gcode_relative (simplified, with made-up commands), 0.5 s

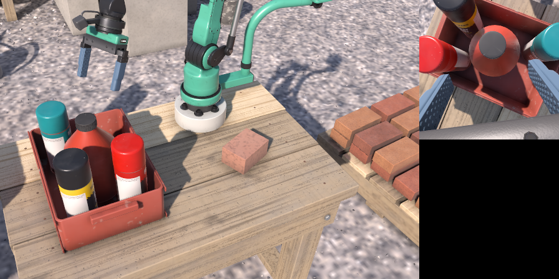R 133 -292 285, 23 -37 -90, -85 -53 0, 76. Camera 895 -444 782, -67 36 -66, 44 90 4

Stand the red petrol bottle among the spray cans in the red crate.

G91 G1 X-2.5 Y7.1 Z8.6
